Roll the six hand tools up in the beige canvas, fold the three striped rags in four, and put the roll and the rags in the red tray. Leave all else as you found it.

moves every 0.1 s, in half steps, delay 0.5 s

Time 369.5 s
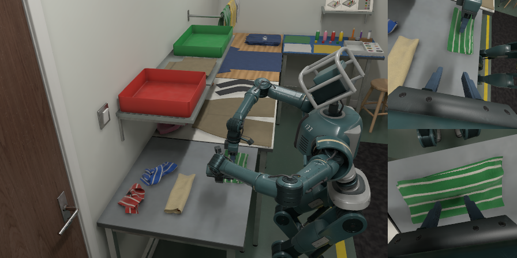C531 R539767618500600500482500402054e579691677 L523744559514579560597500477046e570692475

hold
R500502500
R500504500
R500508500
R500508498
R500508498
R500508500
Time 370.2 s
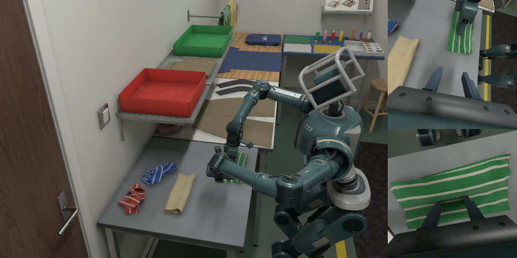C531 R539771618500600500482500402054e579694677 L523744559514579560597500477046e570692475

R500508500
hold
hold
hold
R500508500498500500492
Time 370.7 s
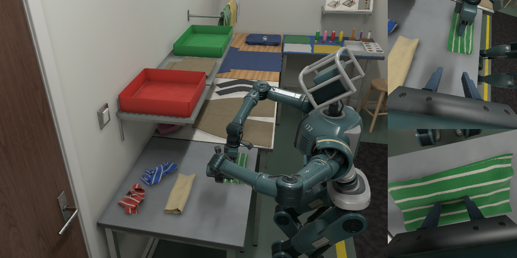C531 R539772618500600500482500402054e578694677 L523743559514579560597500477046e570692475

hold
R502508500500500500500
hold
R500506500500500500497
R502508500498500500497
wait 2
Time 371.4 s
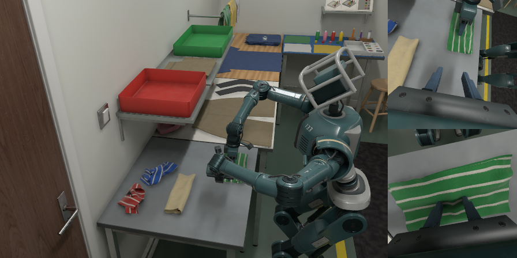C531 R539772618499600500482500402046e579695677 L523744559514579560597500477046e570692475

R500508498500500498493
hold
hold
hold
R502508502500500500496
